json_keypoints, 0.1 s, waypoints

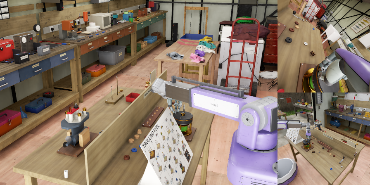R 509 -466 142, -16 -2 -99, -53 -84 10, 13, tips 15 34 121, 25 61 123, 6 63 123, -8 28 65, -17 31 56. Base. Camera 124 1181 907, 33 -87 -36, -94 -35 0
{"arm": {"points": [528.1, -463.4, 260.1, 518.1, -452.2, 139.9, 500.5, -479.9, 143.3], "thumb": [15.0, 33.6, 121.4], "index": [24.8, 60.5, 122.5], "middle": [5.9, 62.6, 123.0], "ring": [-7.8, 28.4, 64.6], "little": [-17.1, 30.5, 56.3]}, "base": [0.0, 0.0, 0.000]}

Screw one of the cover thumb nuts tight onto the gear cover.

{"arm": {"points": [527.9, -463.3, 259.9, 502.7, -447.4, 141.9, 516.0, -485.3, 140.8], "thumb": [14.1, 30.3, 121.4], "index": [24.7, 64.2, 123.4], "middle": [5.9, 66.2, 123.0], "ring": [-7.8, 28.9, 68.1], "little": [-17.1, 30.5, 59.8]}, "base": [0.0, 0.9, 0.000]}
